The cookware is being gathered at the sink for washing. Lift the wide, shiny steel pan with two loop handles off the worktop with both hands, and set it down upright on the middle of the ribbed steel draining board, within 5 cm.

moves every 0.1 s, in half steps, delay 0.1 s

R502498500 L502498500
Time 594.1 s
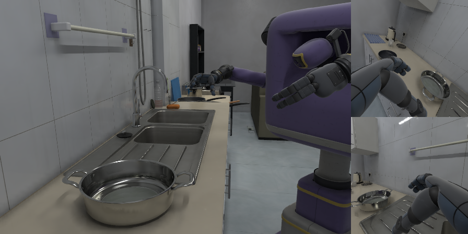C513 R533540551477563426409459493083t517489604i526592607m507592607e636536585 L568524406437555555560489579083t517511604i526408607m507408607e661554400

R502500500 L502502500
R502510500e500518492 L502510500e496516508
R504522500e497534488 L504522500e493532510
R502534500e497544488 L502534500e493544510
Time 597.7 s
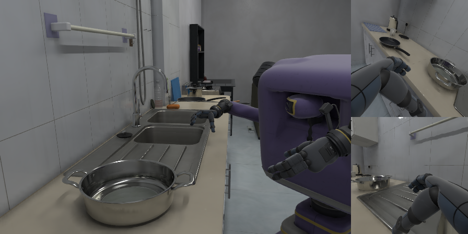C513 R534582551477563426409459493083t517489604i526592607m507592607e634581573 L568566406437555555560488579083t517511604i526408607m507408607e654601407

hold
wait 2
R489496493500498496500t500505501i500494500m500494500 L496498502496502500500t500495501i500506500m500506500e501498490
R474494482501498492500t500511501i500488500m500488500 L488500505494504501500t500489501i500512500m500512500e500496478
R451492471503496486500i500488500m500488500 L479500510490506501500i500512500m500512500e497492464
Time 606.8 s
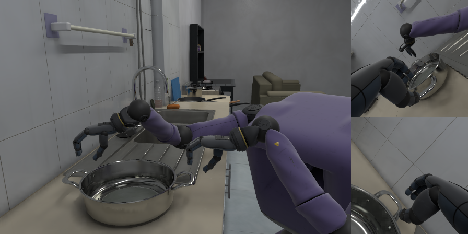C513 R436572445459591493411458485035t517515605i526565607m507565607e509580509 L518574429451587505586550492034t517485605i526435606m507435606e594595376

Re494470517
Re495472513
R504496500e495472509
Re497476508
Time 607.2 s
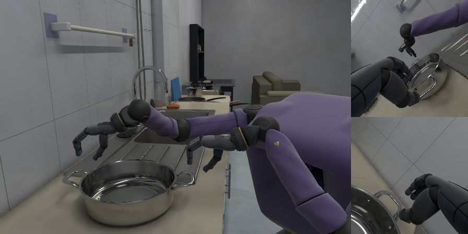C513 R436572446458591493411458485035t517515605i526565607m507565607e507574514 L518574429450587505586550492034t517485605i526435606m507435606e594595376

hold
hold
hold
R495498494 L502498500
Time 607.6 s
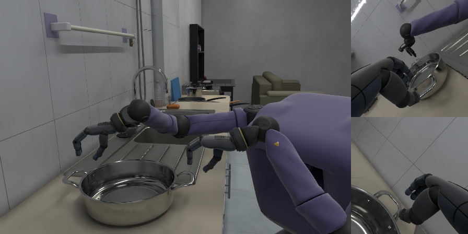C513 R436572446458591493411458485035t517515605i526565607m507565607e507571516 L518574429451587505586550492034t517485605i526435606m507435606e594595376

R485498489 L502500500
R474500484500504500500 L500506502
R468504481500508500500 L498510504
R466512479500512502500 L494516505
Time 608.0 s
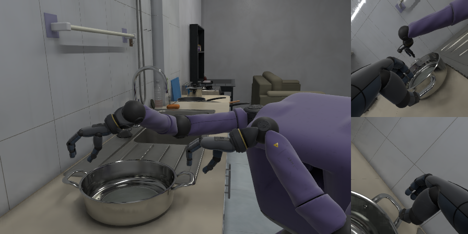C513 R431573443459591493410458486035t517515605i526565607m507565607e507570512 L518576429451587505586550492034t517485605i526435606m507435606e594596376

R468520481500514502500 L492522505
R475528488500512500500 L490526505
R481534494500508500500 L490528503498498502500
R486538497500504502500 L490528503
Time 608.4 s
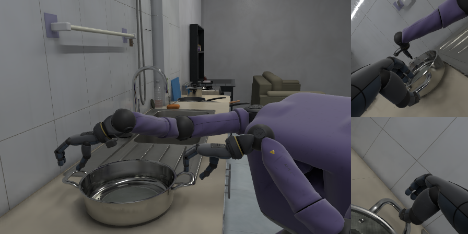C513 R424578439458591497409458494035t517515605i526565607m507565607e509569501 L515581430450587505586550492034t517485605i526435606m507435606e594599377

R488538499500502502500t500505500i500495500m500495500 L490526503500500500500t500495500i500505500m500505500
R492534501 L492520503
R494526501i500495500m500495500 L494516501
R496516502t500504500i500495500m500495500 L498510500t500496500i500505500m500505500
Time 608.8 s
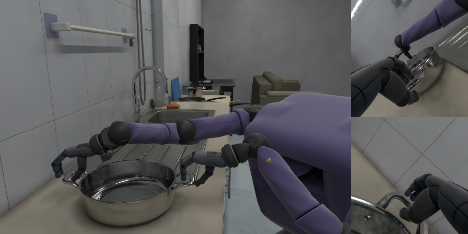C513 R421587439458591498409458496027t517519605i526561606m507561606e510571498 L513587431450587504586550492026t517481605i526439606m507439606e596602378

R500510502t500503500i500495500m500495500 L500504500i500505500m500505500
R504504502t500503500i500495500m500495500 L502500500t500497500
Rt500503500i500495500m500495500 Lt500497500i500505500m500505500
R506498501t500503500i500495500m500495500 Lt500497500i500504500m500504500
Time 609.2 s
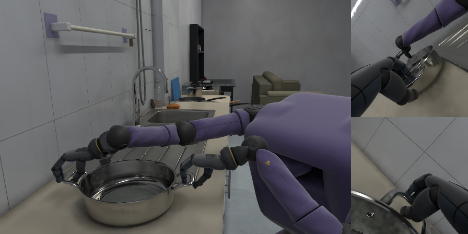C513 R420589439458591498410458496018t517522605i526555606m507555606e511573497 L512588431450587504586550492018t517478605i526444606m507444606e596603378

Rt500504500i500495500m500495500 Lt500497500i500505500m500505500
Rt500504500i500495500m500495500 Lt500496500i500505500m500505500
Rt500504500i500495500m500495500 Lt500496500i500505500m500505500
Rt500504500i500495500m500495500 Lt500496500i500505500m500505500
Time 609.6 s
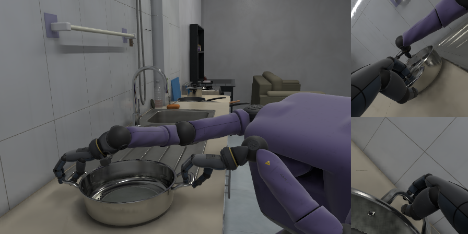C513 R420589439458591498409458496008t517526605i526550607m507550607e511573497 L513588431450587504586550492009t517474605i526450606m507450606e596603378

Rt500504500i500495500m500495500 Lt500496500i500505500m500505500
Rt500504500 Lt500496500i500504500m500504500
Rt500504500i500501500 Lt499496500
Rt500504500i500501500 L502496500t499500500i500501500m500501500
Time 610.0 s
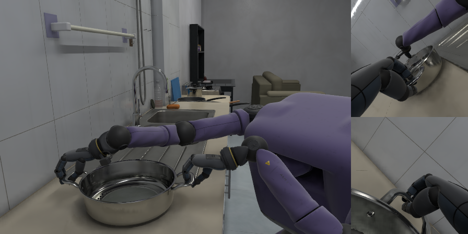C513 R420589439458591498409458496000t517531606i526545607m507545607e511573497 L512588431450587504586550492000t517470606i526455607m507455607e596603378

R506490501t500510497i500492496m500496498 L502490500t501489496i500507496m500504498
R506482501t502520491i500485491m500491495 L502482500t503478491i500514492m500508496
R504468502t503528485i500479487m500488494 L502470502t504471485i500519488m500510494
R506454503t503525487 L504458504t503475487
R509450507 L505452508m500509495
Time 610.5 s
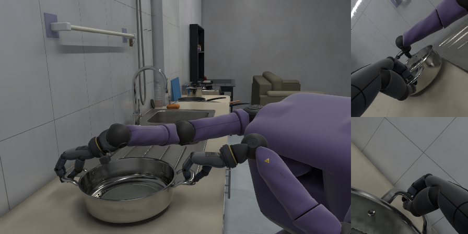C513 R420587439458591498409458496000t517536604i526543605m507543605e511572497 L512586431450587504586550492000t517466604i526457605m507457605e595601379

R507452511t503521489 L503454512t503477489
R505460514 L503462512
R507470511 L503474510m500508496
R507484507 L503486506
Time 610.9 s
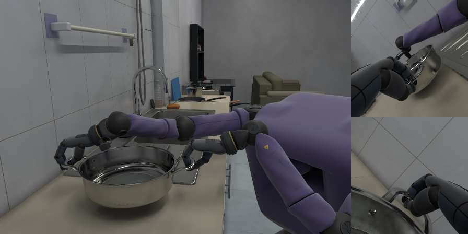C513 R420578441458591498410458496000t517537603i526542605m507542605e510568498 L513577433450586504586550492000t517465604i526458605m507458605e591596380

hold
hold
R507492511500502500500 L502494504500502500500
R509490527500504500500e494498521 L503492512500504500500e498492498
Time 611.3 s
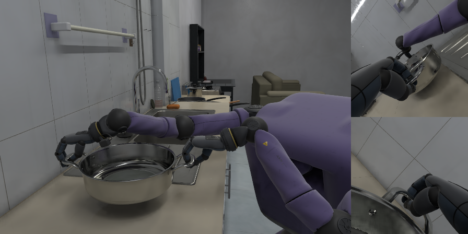C513 R420577442458591498409458496000t517537603i526542605m507542605e510567499 L513576434450586504586550492000t517465604i526458605m507458605e591595381

R509490549500508500500 L502492522500508500500e495482492
R509490569500512500500t503522489 L501492530500512500500e495476490
R512492585500518500500 L502494538500514502500e494482499
R513490597500522500500 L500492544502516504500e494482501
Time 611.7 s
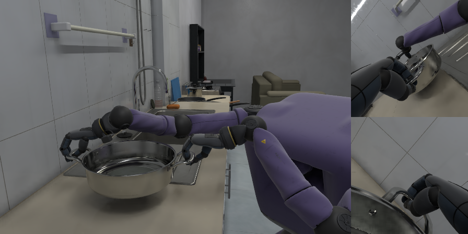C513 R421576452458591501409458502000t517537603i526542605m507542605e508569508 L512575438450586507585551487000t517465604i526458605m507458605e590592380

R514490603500524500500 L498494546502518504500e494476499
R514490603502524500500i500482488m500491495 L498494546502518504500e494472497
R516492601502526500500 L498494546503518506500e492474499
R518494601500526500500 L496494547503518506500e492474501
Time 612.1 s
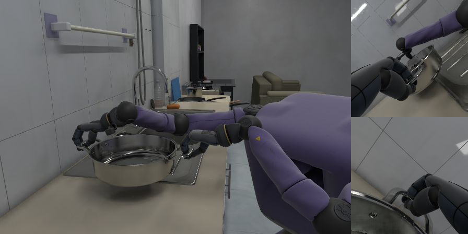C513 R423575475459591508411458518000t517537604i526541605m507541605e507571524 L512575449448584515581554477000t517465604i526458605m507458605e588587380

R518494601500526500500m500491495 L496496547503518506500e492474503
R518494603500526500500 L497496549503518506500e492474505
R520496601500524500500i500483489 L495498549503518506500e491474509
R520496601500522500500t504522488m500491495 L493498549505518508500e489474511
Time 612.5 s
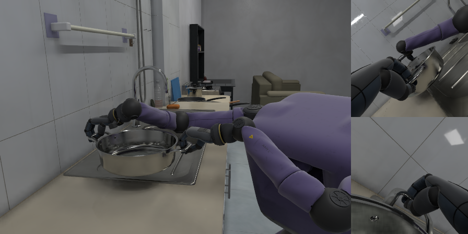C513 R426576497461591516417458535000t517537604i526541605m507541605e509572538 L510575459447582523574558467000t517465604i526458605m507458605e586581381

R522498600502520500500 L493500549505518506500m500508496e489474513
R522500600502520500500 L491502549503518506500e488472519
R522500600500520500500m500490495 L491500549503518506500e488470521
R524502600500518500500 L491504549504518504500e486470525
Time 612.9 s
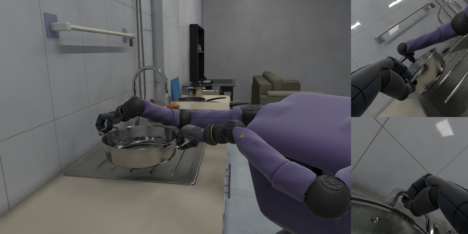C513 R429577520464590523423457548000t517537603i526541605m507541605e513573552 L508576471447578533566562458000t517464604i526458605m507458605e584575384

R523504596500518500500 L489508549502518502500e487466529
R523508590500518500500m500490494 L488510547502516502500e487466533
R522512580500516500500 L490512541502514502500e487476535
R521516570500512500500 L493518537500512500500i500517489
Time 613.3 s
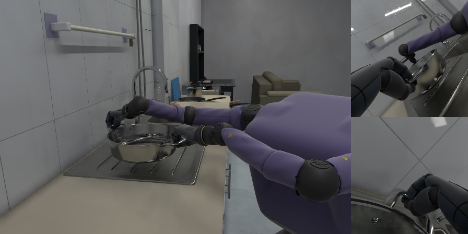C513 R434579542467591527431458558000t517537604i526541605m507541605e520572565 L504578482450576541559565451000t517464603i526458605m507458605e581569390

R517522555500510500500t504522489 L495524531500510500500m500509495
R514526541500508500500 L496526522500508500500
R510528525500506500500m500489494 L499530512t504478489
R507524513 L503528506500502500500
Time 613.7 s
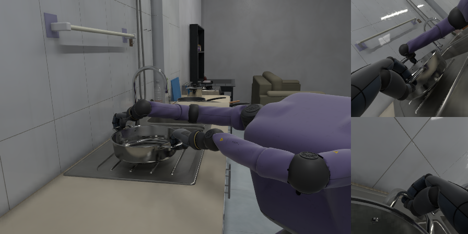C513 R437586554470591529435458563000t517537604i526541605m507541605e526571573 L502584489454576545554565446000t517464603i526458605m507458605e579568396

R504516504t504523488 L504520502
R504508500i500484490 L506510499
R504502500
Rm500489493 L504502500
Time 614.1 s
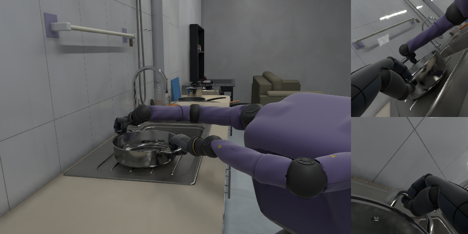C513 R437590556470591530436458564000t517537604i526540605m507540605e527572574 L502589491454576546553565446000t517464603i526458605m507458605e579572397

Ri500483489m500491495
Rt504524487
R502498500i500485490m500494496 Lt503483492i500513492m500507496
Rt502514493i500494494m500500498 L504504498t501494498i500505498m500502499
Rt500495501i500510500m500513501 Lt500501500i500499500m500499500
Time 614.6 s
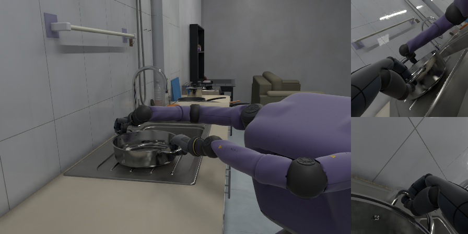C513 R437591556470591530436458564000t517537604i526540605m507540605e527572574 L502589491454576546554565446000t517464603i526458605m507458605e579572398

R502496502t500481502i500521501m500517501 Lt500503500i500497500m500497500
Rt500478502i500518501m500519501 Lt500505500i500495500m500495500
R502494502i500514501 L504496500t500516501i500483500m500483500
R502494500t500492500 L504496500i500482501m500484500
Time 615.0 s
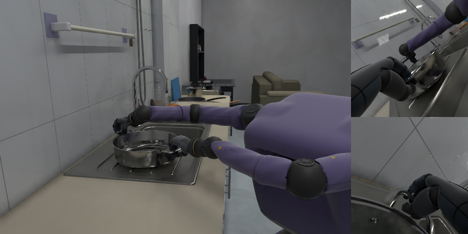C513 R437591557470591530436458564016t517525605i526556606m507556606e527572574 L502590490454576546554565446000t517466604i526455605m507455605e579572398

R504486496t500496500 L508488495t500512502i500486501m500486501
R509472493i500501500m500501500 L513476491t500506501
R517454488 L520458482
R525438486t500501500 L530444473
